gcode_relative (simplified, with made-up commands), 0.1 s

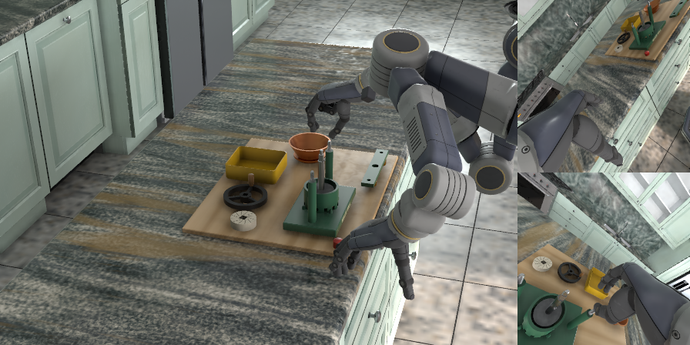R 497 -289 1071, 25 -9 -96, 92 -27 27, 27, tips 15 26 124, 23 68 125, 7 67 125, -10 40 66, -21 39 59. L 369 290 1084, 0 0 -100, -82 57 0, 96, tips 15 12 123, 21 -105 124, 4 -106 125, -13 -107 122, -28 -104 102. Base. Camera 384 1392 1865, 14 -87 -47, -99 -14 -3

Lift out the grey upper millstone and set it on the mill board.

T1 G91 G1 X-0.3 Y16.9 Z1.5 A1.3 B2.6 C1.5 S26.5
